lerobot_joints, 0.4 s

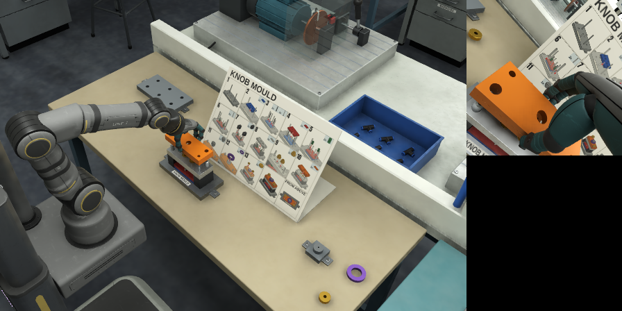R joints -4 -22 -16 134 3 31 -14, 396 -47 139, 0 0 -100, 100 0 0, 50, tips 12 8 105, 18 70 105, 4 71 105. Torso joints 487. Base. Camera -245 -883 1151, 49 50 -71, 71 -70 0
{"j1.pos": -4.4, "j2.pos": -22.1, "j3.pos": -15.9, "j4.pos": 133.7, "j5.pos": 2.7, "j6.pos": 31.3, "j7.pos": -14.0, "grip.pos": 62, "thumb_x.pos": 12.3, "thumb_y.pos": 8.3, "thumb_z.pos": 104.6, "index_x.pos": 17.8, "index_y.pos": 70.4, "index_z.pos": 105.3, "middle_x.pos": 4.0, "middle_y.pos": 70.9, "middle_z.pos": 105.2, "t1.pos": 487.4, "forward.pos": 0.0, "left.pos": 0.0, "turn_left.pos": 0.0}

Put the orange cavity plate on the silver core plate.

{"j1.pos": -3.9, "j2.pos": -21.9, "j3.pos": -15.5, "j4.pos": 134.7, "j5.pos": 2.3, "j6.pos": 30.3, "j7.pos": -13.5, "grip.pos": 44, "thumb_x.pos": 14.3, "thumb_y.pos": 43.3, "thumb_z.pos": 95.7, "index_x.pos": 16.6, "index_y.pos": 47.9, "index_z.pos": 101.4, "middle_x.pos": 3.5, "middle_y.pos": 56.4, "middle_z.pos": 102.3, "t1.pos": 487.5, "forward.pos": 0.0, "left.pos": -0.1, "turn_left.pos": 0.0}
